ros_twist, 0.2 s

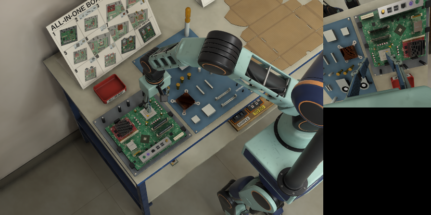R 463 242 83, 0 0 -100, -1 100 0, 63. Base. Camera -184 678 1521, 38 -27 -88, -61 -80 -2

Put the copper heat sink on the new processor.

twist: {linear: {x: -0.066, y: -0.215, z: 0.014}, angular: {x: 0.01, y: -0.03, z: 0.04}}
gripper: {position: 0.066}
cmd_vel: {linear: {x: 0.000, y: 0.000}, angular: {z: 0.00}}
